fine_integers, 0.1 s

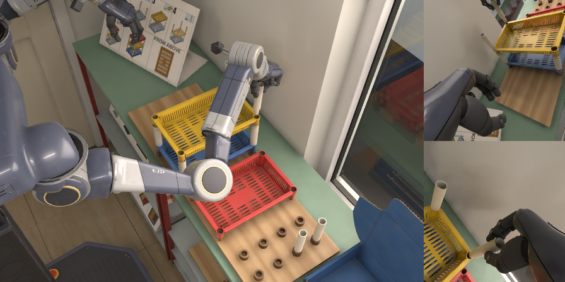R 666 -111 307, 0 0 -100, 94 34 0, 14, tips 14 31 124, 23 60 126, 6 60 125, -10 43 56, -22 42 51. L 457 280 327, 0 0 -100, -73 68 0, 32, tips 15 -23 124, 24 -70 125, 6 -70 125, -10 -40 66, -22 -39 59. Base. Camera 37 -785 1215, 36 51 -78, 82 -57 0
66602,-11087,30656,-18063,-25694,-11,1426,1448,3088,12427,2329,5980,12588,599,6047,12469,-977,4266,5598,-2188,4178,5122,45745,28042,32676,-12543,28792,-8,3157,1494,-2329,12409,2390,-6984,12524,639,-6989,12518,-986,-3995,6615,-2154,-3886,5949,0,0,0

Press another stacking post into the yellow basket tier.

66545,-11130,30584,-18069,-25690,1,27,1659,4544,12009,2157,4991,12264,586,5446,12238,-1072,4256,5594,-2139,4136,5154,45736,28045,32680,-12541,28788,1,3156,1482,-2340,12409,2388,-6988,12522,638,-7004,12523,-990,-4004,6570,-2054,-3872,5954,5,-10,-1
